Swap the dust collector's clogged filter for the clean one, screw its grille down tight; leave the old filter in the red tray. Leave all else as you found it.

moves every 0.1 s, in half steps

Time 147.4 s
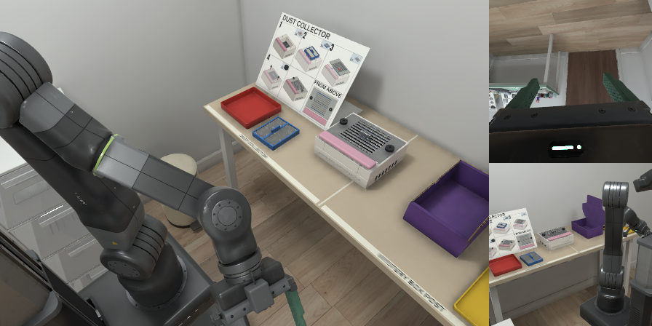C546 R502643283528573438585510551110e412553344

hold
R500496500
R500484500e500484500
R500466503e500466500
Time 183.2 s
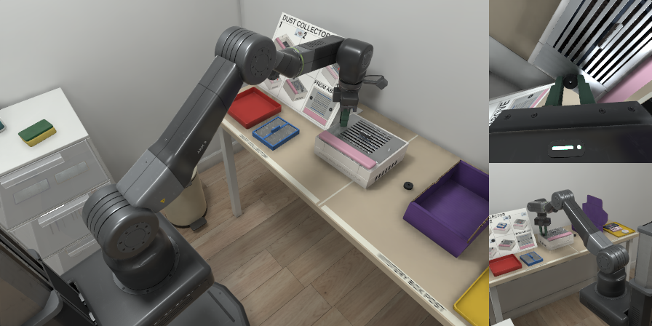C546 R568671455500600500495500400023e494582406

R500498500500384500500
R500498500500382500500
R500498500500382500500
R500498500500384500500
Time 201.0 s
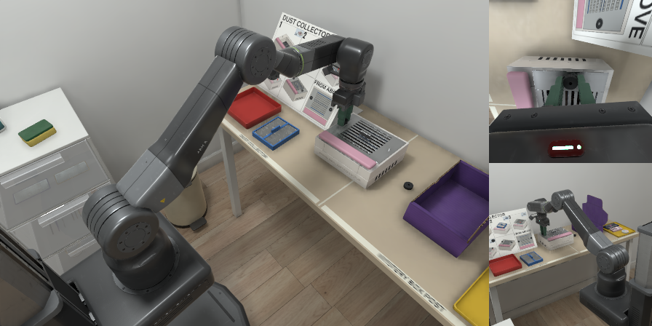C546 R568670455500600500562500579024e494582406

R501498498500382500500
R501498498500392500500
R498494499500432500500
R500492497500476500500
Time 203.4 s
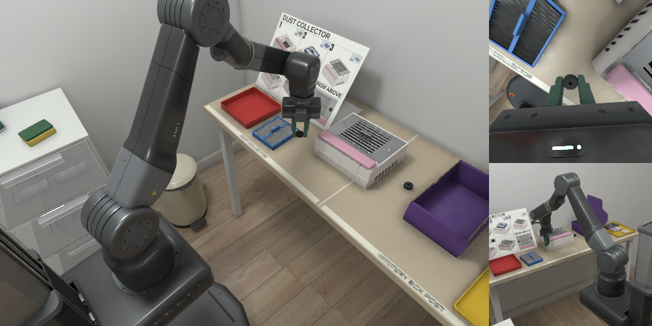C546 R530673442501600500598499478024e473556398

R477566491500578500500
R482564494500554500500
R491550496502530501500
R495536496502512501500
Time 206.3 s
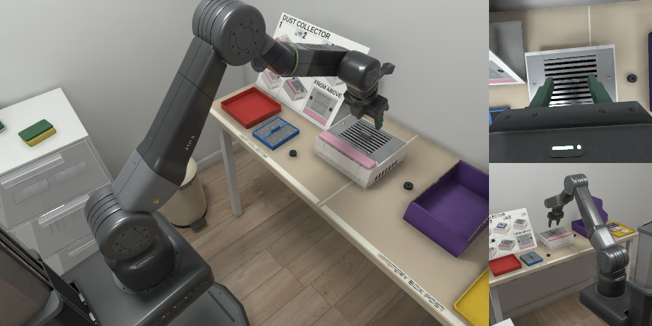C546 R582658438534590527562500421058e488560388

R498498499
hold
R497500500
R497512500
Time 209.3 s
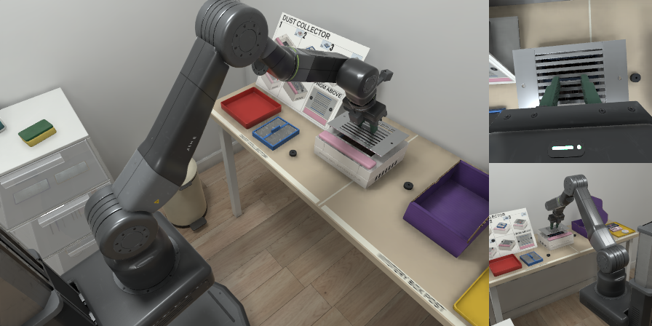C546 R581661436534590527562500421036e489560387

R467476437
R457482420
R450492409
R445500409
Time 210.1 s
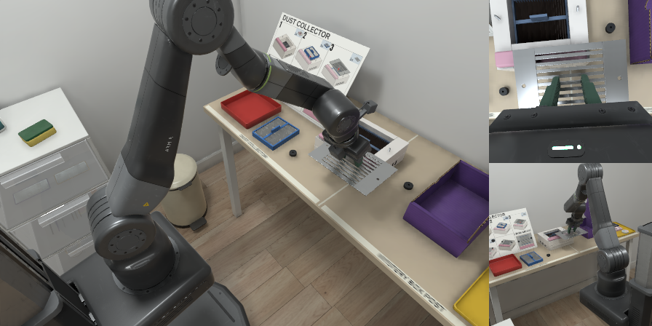C546 R561663401535590527562500422036e477544369

R471570442
R484582461
R490578476
R495564484
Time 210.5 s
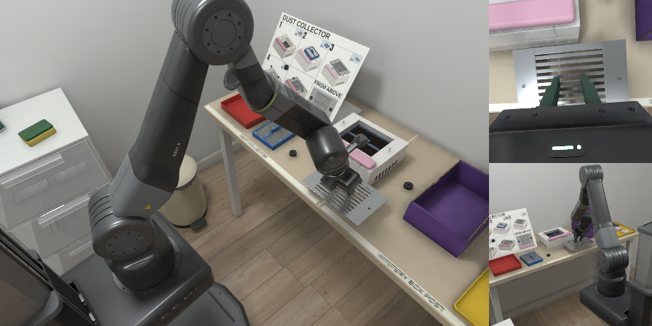C546 R557680391535590527562500422036e485549369

R496544492
R497530498
R497520500
R497516500
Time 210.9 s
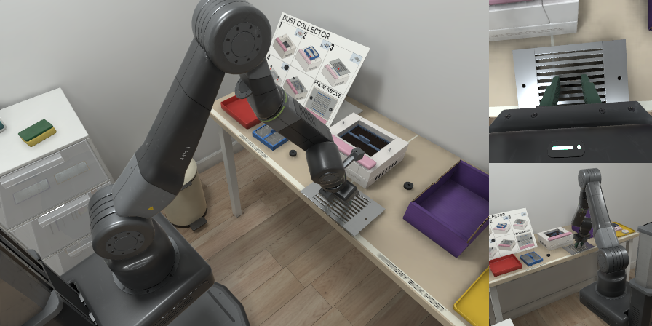C546 R557688391535590527562500422036e491554370

hold
R498500499
hold
hold
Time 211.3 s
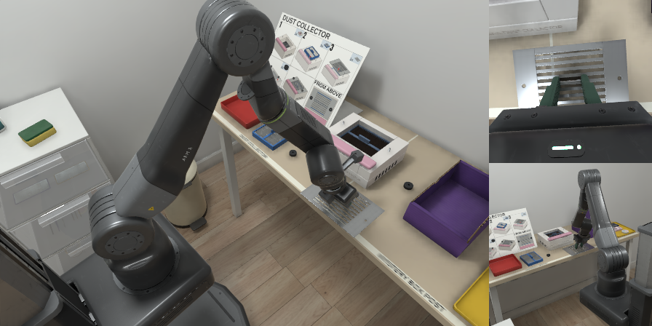C546 R557690390535590527562500421036e492555371

hold
hold
R497496500
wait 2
R499498502500500500516
hold
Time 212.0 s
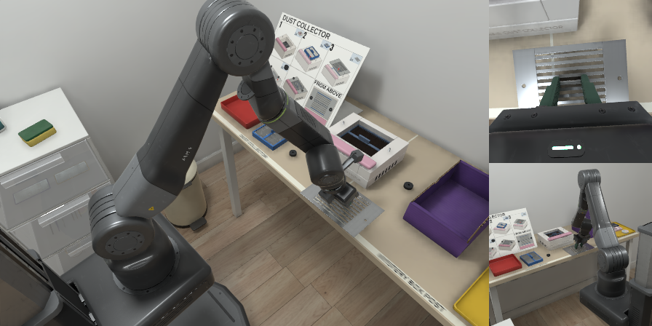C546 R557690391534590527562500422036e492555371

R497498500
hold
hold
hold
R498482499
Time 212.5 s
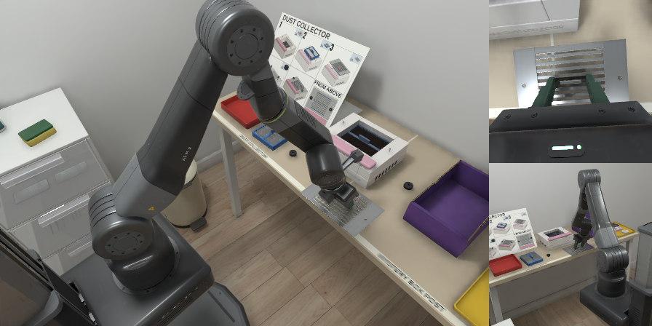C546 R557689391534590527562500422052e492555371

R499462502
R505442511500500500503
R510430524500500500504
R518422540
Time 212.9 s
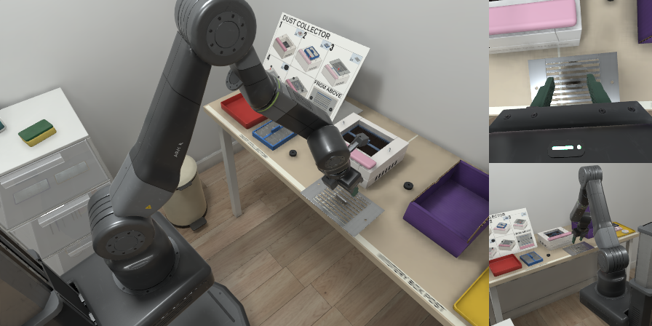C546 R558676394534590527562500422056e485549369

R526420553500500500503
R535432567
R540446578
R542462585
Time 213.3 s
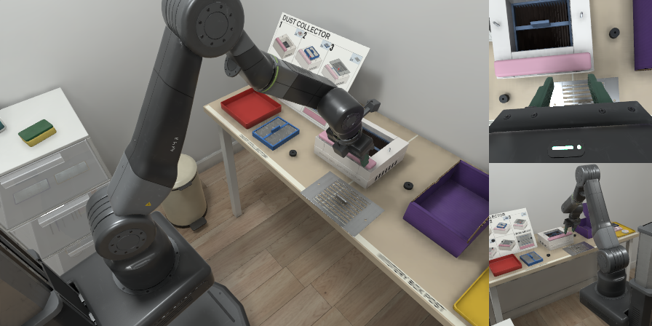C546 R567663410534590527562500421058e480547373

R545474587
R546484590
R544488589
R540492578
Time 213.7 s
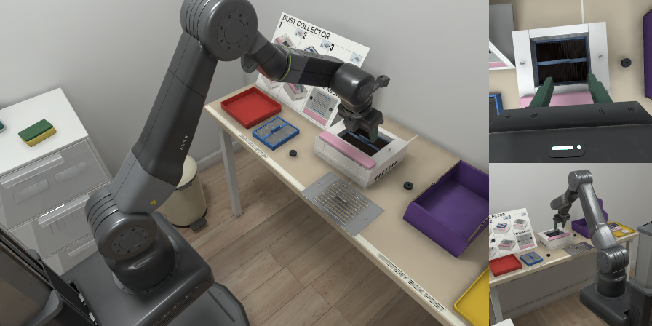C546 R577660429534590527562500422058e485554382

R533496563
R523498546
R515498531
R507498515
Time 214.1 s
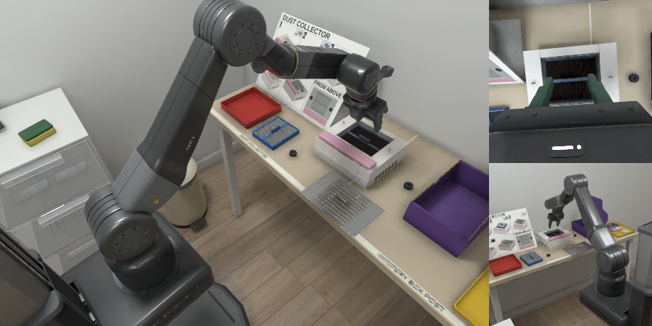C546 R582660438534590527562500422058e488560388

hold
hold
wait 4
R500498497
hold
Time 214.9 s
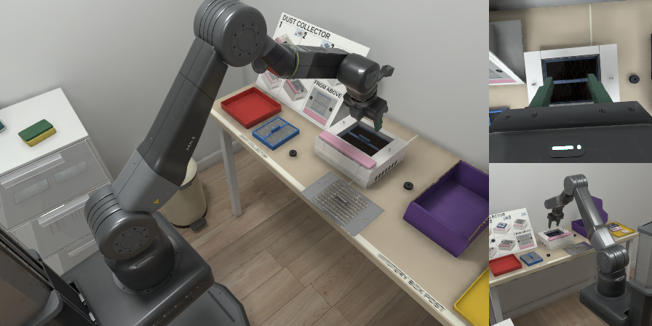C546 R582660438534590527562500422058e489561388

hold
hold
R497514498
R497534498
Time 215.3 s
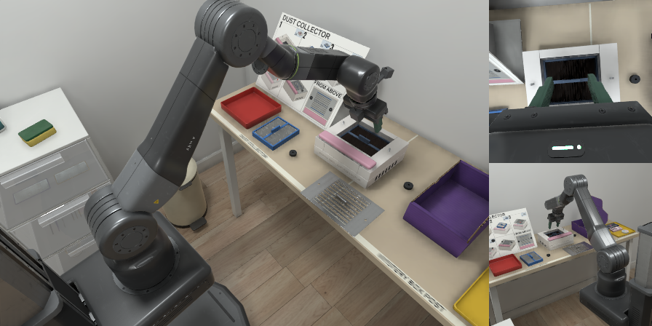C546 R582662438534590527562500422058e489561388

R498548499
R498550499
R497542498
R498528499
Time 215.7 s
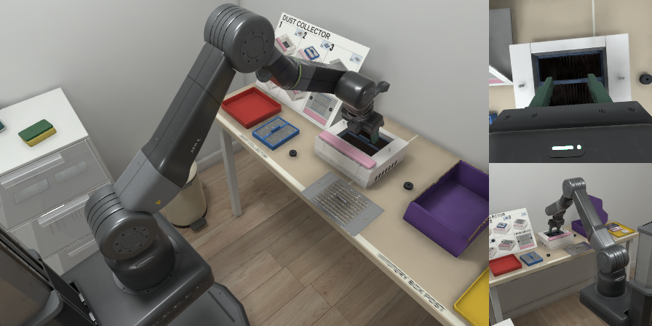C546 R582672438534590527562500422058e492565390

R498520499
R498516499
R498508499
hold
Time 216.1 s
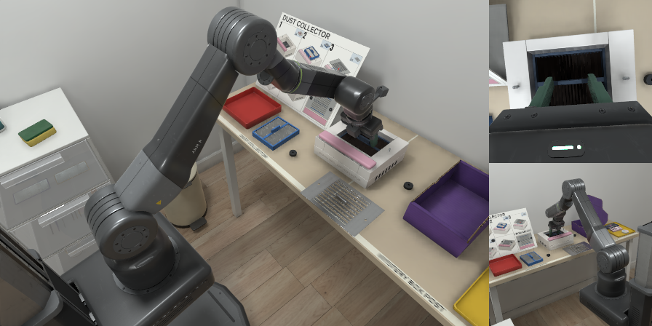C546 R582675438534590527562500422058e493567391

R498498499
R498498499500500500460
R498498499500500500460
R498498499501500498460
hold
R498498499500500500460
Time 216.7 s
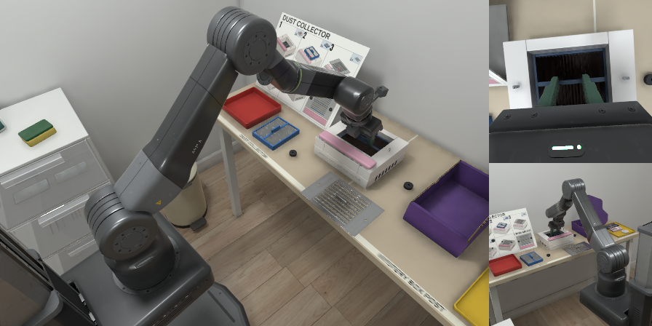C546 R582675438535590528562500422039e493567391

hold
hold
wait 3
R498484499
R498470499
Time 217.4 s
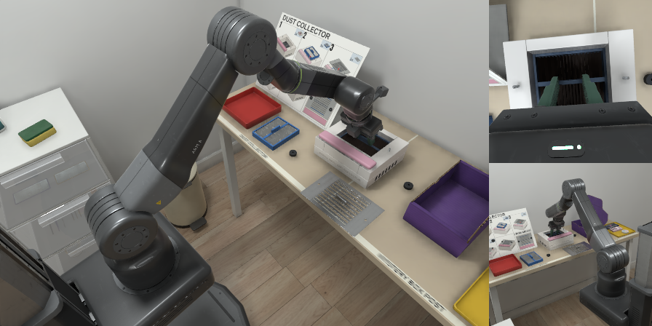C546 R582674438534590527562500422039e493566391

R498464499
R498464499
R498464499
R498462499
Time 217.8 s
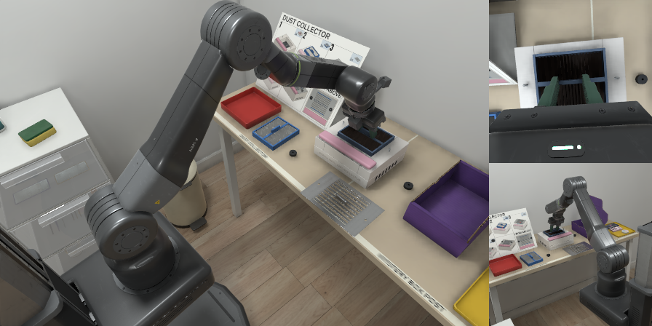C546 R582667438534590527562500422039e491563389

R498464499
R497464500
R495462504
R486466509
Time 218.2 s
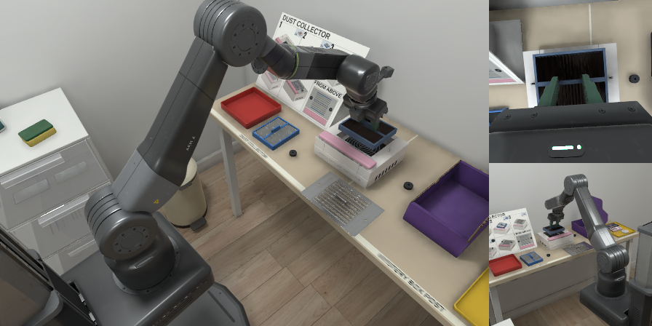C546 R581659438534590527562500422039e488560388

R469480522
R451496536
R432506550
R419508557
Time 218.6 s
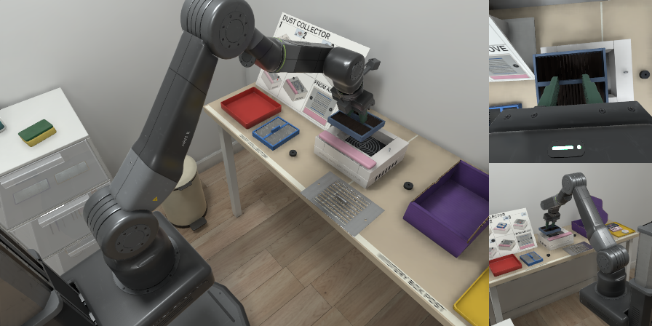C546 R572658446534590527562500422039e482557390

R414504564
R411504564500502500500
R411504564
R411502564
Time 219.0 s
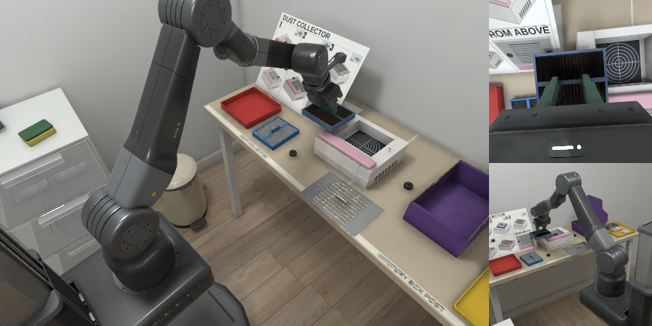C546 R553659460535590527561500421039e472555397

R413502565
R411508564502502501500
R414514564
R415522562
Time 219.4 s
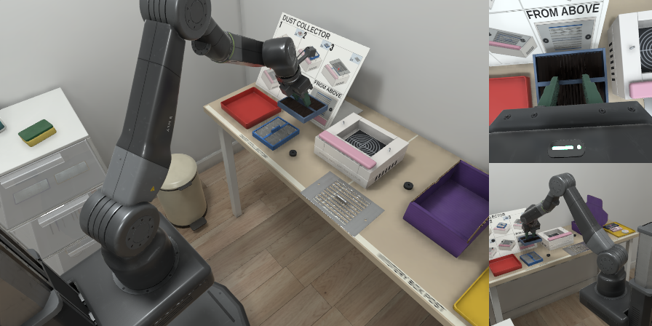C546 R534661474535590527560500420039e463555403

R417528561500500500500
R418532559
R428532552
R441528544
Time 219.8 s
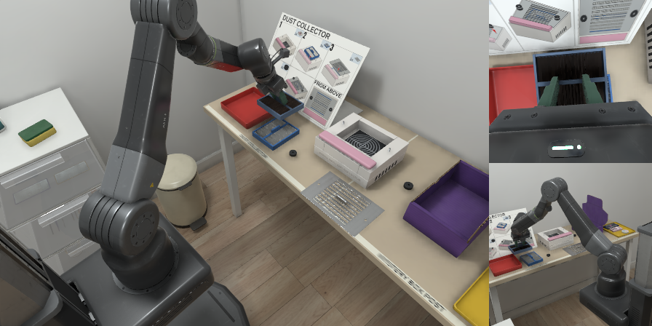C546 R517668487535590526560500420039e455559412

R459520529
R472512519
R485506507
R494500501500502500500
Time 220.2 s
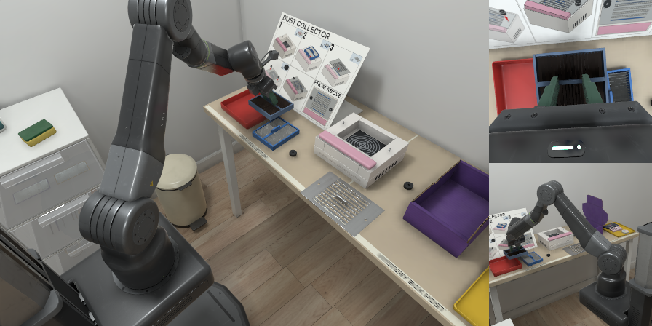C546 R510672492535590526560500420039e452561416

hold
hold
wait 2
R502498497
R504498495
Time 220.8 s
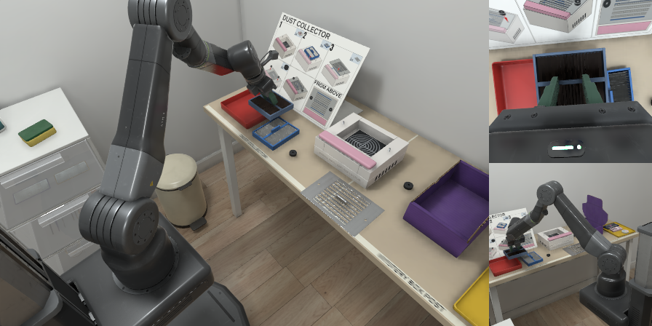C546 R511672492535590526559500420039e452561416

hold
hold
hold
R484498508
R468500521
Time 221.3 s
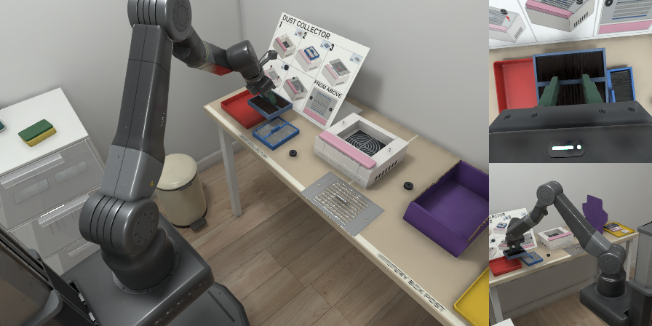C546 R509672494535590526560500420039e452561416

R449500532
R440502538500502500500
R437504543
R441508541502502501500
